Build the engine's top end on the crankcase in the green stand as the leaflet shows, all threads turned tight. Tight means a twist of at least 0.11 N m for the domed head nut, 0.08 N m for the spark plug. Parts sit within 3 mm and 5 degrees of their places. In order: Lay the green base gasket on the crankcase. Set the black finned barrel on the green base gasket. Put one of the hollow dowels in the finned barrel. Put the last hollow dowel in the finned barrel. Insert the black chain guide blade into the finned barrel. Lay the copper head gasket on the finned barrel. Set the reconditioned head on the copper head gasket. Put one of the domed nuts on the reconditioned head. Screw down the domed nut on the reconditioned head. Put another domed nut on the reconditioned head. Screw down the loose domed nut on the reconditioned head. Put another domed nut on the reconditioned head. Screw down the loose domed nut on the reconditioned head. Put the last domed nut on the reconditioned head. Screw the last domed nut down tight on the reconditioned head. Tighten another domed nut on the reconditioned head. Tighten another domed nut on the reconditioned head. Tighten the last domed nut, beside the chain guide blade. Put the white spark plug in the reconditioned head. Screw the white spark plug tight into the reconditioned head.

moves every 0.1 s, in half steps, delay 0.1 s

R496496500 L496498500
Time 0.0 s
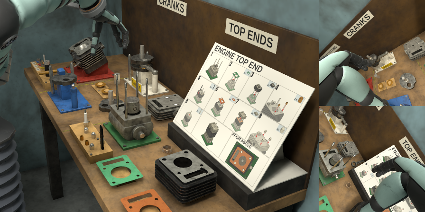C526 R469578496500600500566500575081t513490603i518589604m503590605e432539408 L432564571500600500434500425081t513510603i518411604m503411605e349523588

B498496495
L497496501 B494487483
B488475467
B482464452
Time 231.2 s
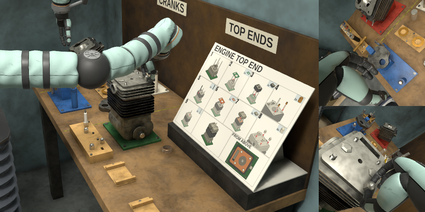C526 R494620546500600499466501594006t514526591i515553591m506537562e461583466 L419606602519591462542458419032t513484605i520439605m505438605e352541623

R499496494501610498500t501511494i502487493
R499498494503610499500
R498496496503608499500t502510496m500500497
R496496495501608498500
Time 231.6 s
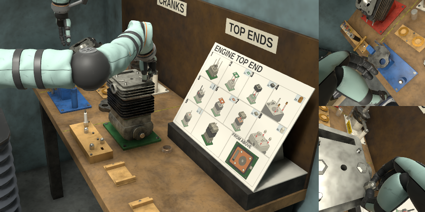C526 R494620545500600499546501589003t513528589i515551591m506537559e463574453 L419606602519591462542458419032t513484605i520439605m505438605e352541623

R495496497501610498500i502489494m500500497
R495496497500610500500t503508496i502490495
R494496498498612499500t502503498i501496498m499500500
R493496503498612499500t500499500i500502501m500500502
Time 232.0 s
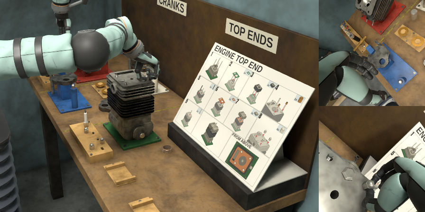C526 R494620544499600501597501526001t513529589i515549591m506537556e462567463 L419606601519591462542458419032t513484605i520439605m505438605e352541623

R495496504499610497500t500498500i499504501
R497494505497606498500t501497501i499504501
R498492503497574498500t502497501i499504500
Rt502496501i499504500
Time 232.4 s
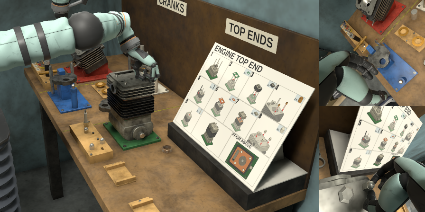C526 R493621544499600501585501447005t510527589i515551591m506537558e455562484 L419606601519591462542458419032t513484605i520439605m505438605e352541623

Rt501496500
Rt501498500i500502500
Ri500502500m500500502
Rt502500500m500500503
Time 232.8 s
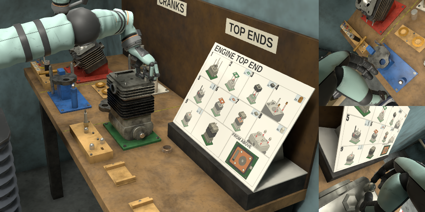C526 R493620545500600500577500436011t512522590i514555591m506537558e453562488 L419606602519591462542458419032t513484605i520439605m505438605e352541623

R498490499m500500503
R498470499m500500502
R490452496500496500500m500500502
R471450494500484500500t500499500
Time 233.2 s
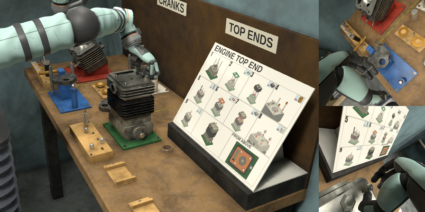C526 R493617545500600500577500437012t514522590i514557591m506537561e453560488 L419606602519591462542458419032t513484605i520439605m505438605e352541623

R456462491500474500500
R449480491500468500500
R445492494500466500500
R444498491500466500500
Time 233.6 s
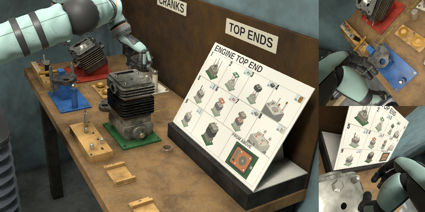C526 R485610544501600500587500451013t514522590i514557591m506537562e454553481 L419606602519591462542458419032t513484605i520439605m505438605e352541623

R443498493501466503500
R445500494499464502500
R446502492499464502500
R446506492499466502500
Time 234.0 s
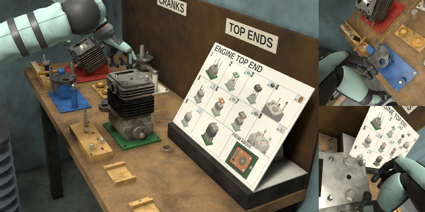C526 R473610542501600500597499477013t514521590i514557591m506537562e456551474 L419606602519591462542458419032t513484605i520439605m505438605e352541623

R448514493499466502500
R450518492502466501500
R455524493502466501500
R461532494499466502500
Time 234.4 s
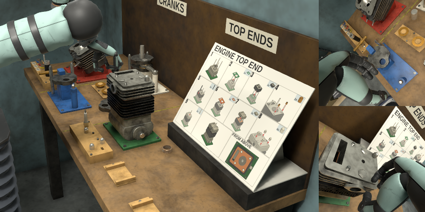C526 R461613541501600500600499503013t514521590i514557591m506537562e458553470 L419606602519591462542458419032t513484605i520439605m505438605e352541623

R467538496499466502500
R472544496500464500500
R474546496500464500500
R477546495500466500500
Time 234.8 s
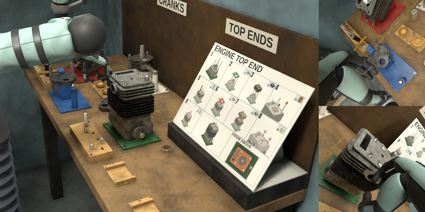C526 R454622540500600500595500530013t514521590i514557591m506537562e460562466 L419606602519591462542458419032t513484605i520439605m505438605e352541623

R477548495502466501500
R477548495502466501500
R477548495500464500500
R477548495500464500500
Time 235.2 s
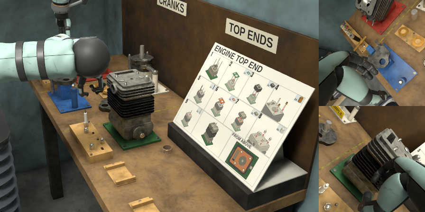C526 R449633540500600500584500554013t514521590i514557591m506537562e462573462 L419606602519591462542458419032t513484605i520439605m505438605e352541623

R477550495500466500500
R479556496500470500500
R483556497502476501500
R489550498502488501500
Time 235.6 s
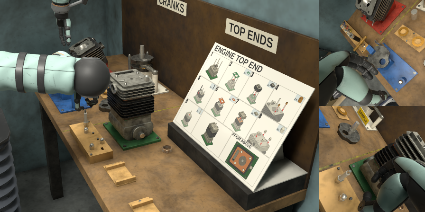C526 R444647539501600500565500576013t514521590i514557591m506537562e462586457 L419606602519591462542458419032t513484605i520439605m505438605e352541623

R497536498
R499516497500500500500
R498502499
hold
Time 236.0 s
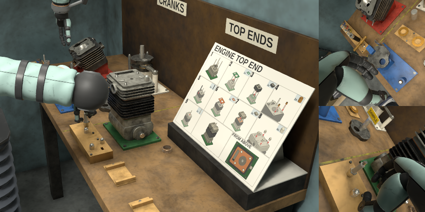C526 R443654539500600500563500578013t514521590i514557591m506537562e461590456 L419606602519591462542458419032t513484605i520439605m505438605e352541623

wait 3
R500496500
hold
hold
R498514499
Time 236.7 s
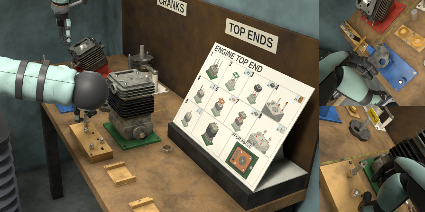C526 R443654539500600500563500578013t514521590i514557591m506537562e461590457 L419606602519591462542458419032t513484605i520439605m505438605e352541623

R498530499
R499538497
R499540497
R499536497
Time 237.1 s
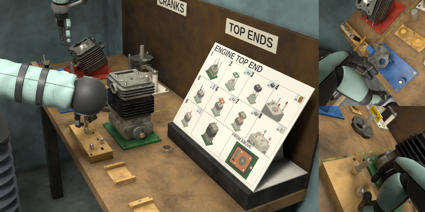C526 R443660539500600500563500578013t514521590i514557591m506537562e460594457 L419606602519591462542458419032t513484605i520439605m505438605e352541623

R498526499
R498512499
hold
hold
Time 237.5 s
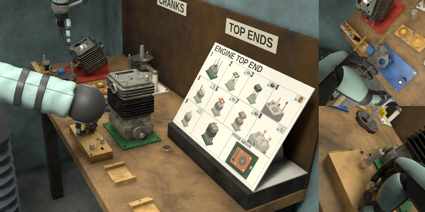C526 R443666539500600500563500578013t514521590i514557591m506537562e459599457 L419606602519591462542458419032t513484605i520439605m505438605e352541623

Rt500502500i500497500
Rt500505500i500495500
hold
Ri501495500
Ri501495500
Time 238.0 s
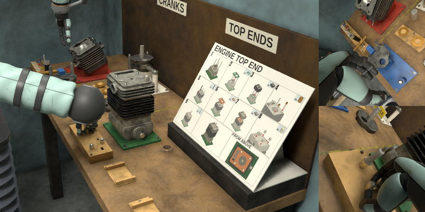C526 R443666539500600500563500578007t514525590i515552592m506537562e459599457 L419606602519591462542458419032t513484605i520439605m505438605e352541623

Rt501502500
Rt500499500i500499499
Rt500502499i500498498m500500498
Rt500504498i500496497m500500497
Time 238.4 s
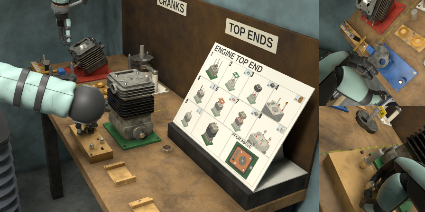C526 R443666539500600500563500578005t514525590i515550592m506537562e459599457 L419606602519591462542458419032t513484605i520439605m505438605e352541623

hold
Rt501505498i501495498m500500497
Rm500500497
hold
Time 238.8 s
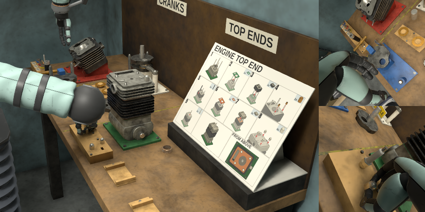C526 R443666539500600500563500578004t515527590i515549591m506537559e459599457 L419606602519591462542458419032t513484605i520439605m505438605e352541623

R498494499i501495498m500500497
R498474499
R498450499500498500500
R498428499499492502500m500500498e512444496
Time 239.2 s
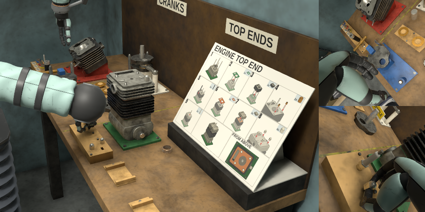C526 R443663539500600500563500578004t515527590i515549592m506537555e460598456 L419606602519591462542458419032t513484605i520439605m505438605e352541623

R500414500499486502500e514430492
R502426501500476500500e510438485
R504448500500468500500m500501499
R508458503500466500500
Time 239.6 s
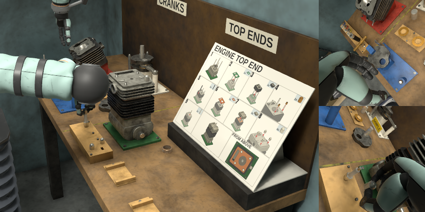C526 R444647540500600500551500586004t515527590i515549592m506537554e462585454 L419606602519591462542458419032t513484605i520439605m505438605e352541623

R510462504500464500500
R511462505500464500500
R510462506500464500500
R510462506499464502500
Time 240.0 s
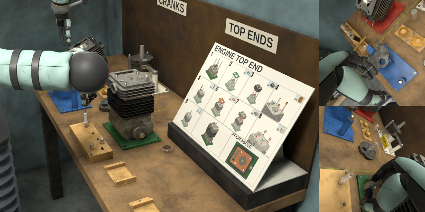C526 R446639541500600500526500597004t515527590i515549592m506538553e462576450 L419606602519591462542458419032t513484605i520439605m505438605e352541623

R510462506501464503500
R511462505502464501500
R511464505501464498500
R513462506500464500500
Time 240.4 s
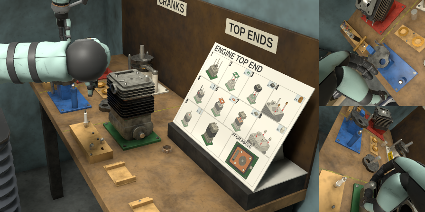C526 R449631543499600500498500600004t515527590i515549592m506538553e462569449 L419606602519591462542458419032t513484605i520439605m505438605e352541623

R512462507500464500500
R510462506500464500500
R508462505500464500500
R508464505500464500500
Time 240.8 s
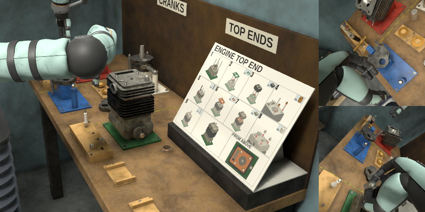C526 R452623544500600500471500596004t515527590i515549592m506538553e462568450 L419606602519591462542458419032t513484605i520439605m505438605e352541623

R511464505500464500500
R515464507500464500500
R515466510500464500500
R517470511500464500500
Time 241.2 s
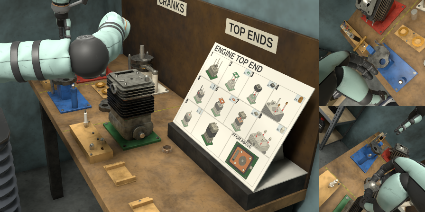C526 R455616546499600500446500584004t515527590i515549592m506538553e462569455 L419606601519591462542458419032t513484605i520439605m505438605e352541623

R520474513500466500500
R524480515501466498500
R528484515501464498500
R530490516500464500500e488514568
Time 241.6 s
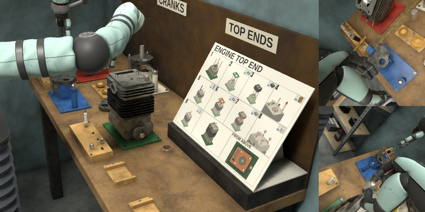C526 R461611550499600500425500566004t515527590i515549592m506538553e462570464 L419606602519591462542458419032t513484605i520439605m505438605e352541623

R530496516500466500500e483522572
R526506514501470498500e481524568
R521516511499474497500e478522564
R510526504498486499500e485528543
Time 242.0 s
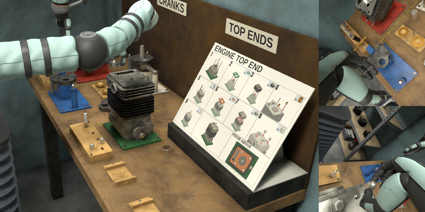C526 R468612554499600500410499543004t515527590i515549592m506538553e457575482 L419606602519591462542458419032t513484605i520439605m505438605e352541623

R500528500e491532518
R498518496501500498500
hold
hold
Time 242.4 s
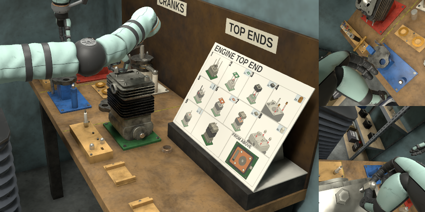C526 R468617554499600500409499542004t515527590i515549592m506538553e457580483 L419606602519591462542458419032t513484605i520439605m505438605e352541623

R498496499
hold
hold
hold
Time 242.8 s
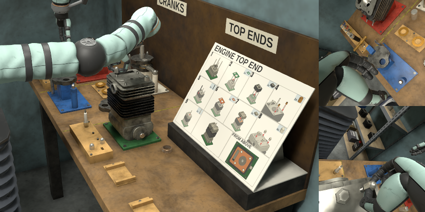C526 R468617554499600500409499542004t515527590i515549592m506538553e457580484 L419606602519591462542458419032t513484605i520439605m505438605e352541623

hold
hold
R497498493
hold
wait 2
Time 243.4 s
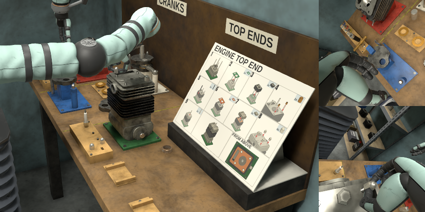C526 R468617554499600500409499542004t515527590i515549592m506538553e457580483 L419606602519591462542458419032t513484605i520439605m505438605e352541623

R497504501498500499500
R497510501
R497510501e494518510
R498508499e495520508
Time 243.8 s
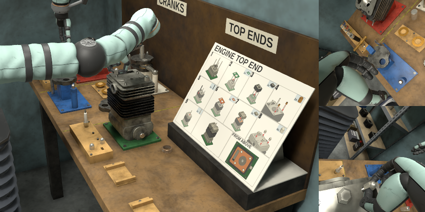C526 R468618554500600499409500542004t515527590i515549592m506538553e456580484 L419606602519591462542458419032t513484605i520439605m505438605e352541623

Re495508504
hold
hold
hold
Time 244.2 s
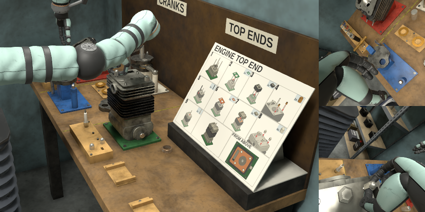C526 R468620554500600499409500542004t515527590i515549592m506538553e456583484 L419606602519591462542458419032t513484605i520439605m505438605e352541623

R500498496501546498500t500507498i501492496
R502498497501594498500t500508497i502491495
R503498492500608500500
R503498492500610500500
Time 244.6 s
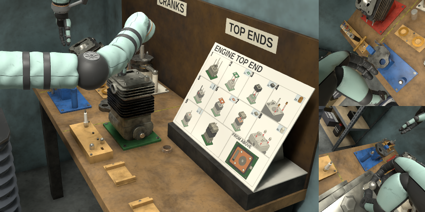C526 R469620554501600499437501577004t514527590i516549592m506538553e460585474 L419606602519591462542458419032t513484605i520439605m505438605e352541623

R503500492501610498500
R500498493503610499500
R500498493503608499500
R498498492503608499500e501466506
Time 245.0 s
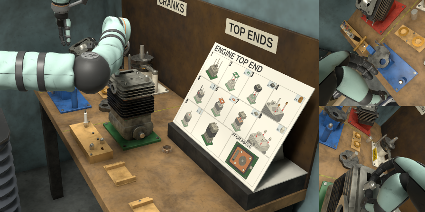C526 R469620554500600499515501599004t514527590i517549592m506538553e462580458 L419606602519591462542458419032t513484605i520439605m505438605e352541623

R498498492500610500500
R497498493500612500500
R496498495501610498500
R496498495499610497500
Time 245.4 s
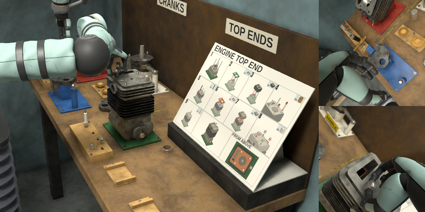C526 R469620553499600499583501555004t514527590i517549591m506538553e462571463 L419606602519591462542458419032t513484605i520439605m505438605e352541623

R496498495499610497500
R495496497499602497500t501506497i500492496
R497496498499564497500t501502499i500498499
R497496501498514499500t500499500i500501500
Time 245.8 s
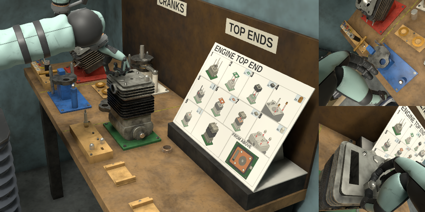C526 R468620552500600500598500483004t514527590i517549591m506538553e456561482 L419606602519591462542458419032t513484605i520439605m505438605e352541623

R500498500499458502500i500502500
R501498498500414500500t500498500i500502500
R502496497500394500500t500497500i500502500
R501496498502390501500t500496500i500503500
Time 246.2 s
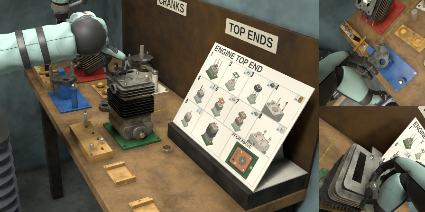C526 R468620553500600499597501523007t514525590i517552592m506538553e459564476 L419606602519591462542458419032t513484605i520439605m505438605e352541623

R500498500502390501500i500503500
R500498500502390501500t500499500
R499496502502390501500t500501500i499502500m500499504
R499496502502390501500i498501500m500500505
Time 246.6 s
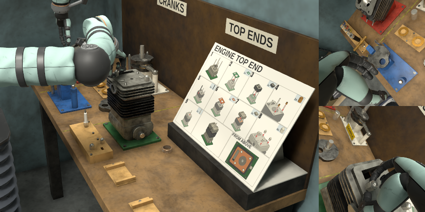C526 R469620553500600498548502588012t514522590i517555592m506538553e462576460 L419606601519591462542458419032t513484605i520439605m505438605e352541623

R500496500502390501500i498501500m500500505
R499498502502392501500t501502501i499497500m499500506
R496498502502390501500t501504501i500495500
R494496501502390501500t501504500i500495500
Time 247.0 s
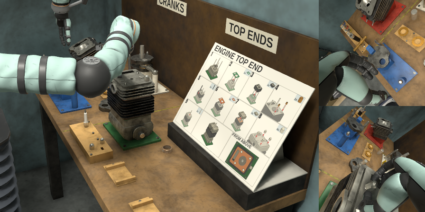C526 R469620553500600499468501595009t514524590i515554592m505537561e462583461 L419606601519591462542458419032t513484605i520439605m505438605e352541623

R494496501502390501500t500504500i500496500m500500501
R496496500500406500500i500500499
R497496498501484498500t500498500i500498499
R498496496499566497500t500501498i501495498m500500499
